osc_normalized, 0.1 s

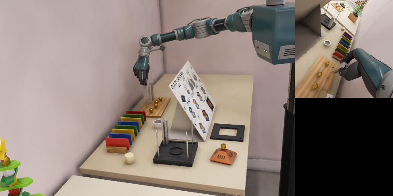R 571 -397 180, 1 0 -100, 41 91 1, 17, tips 15 31 124, 23 63 126, 6 63 125, -10 42 56, -22 41 51. Base. Camera 676 1216 714, -6 -93 -36, -99 10 -9

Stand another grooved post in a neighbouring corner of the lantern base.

[0.001, 0.154, 0.061, -0.002, 0.001, -0.111, 0.95, 0.000, 0.000, 0.000, 0.000, 0.000, 0.000, 0.000, 0.000, 0.000, 0.000, 0.000, 0.000, 0.000, 0.000, 0.000, 0.000, 0.000, 0.000]
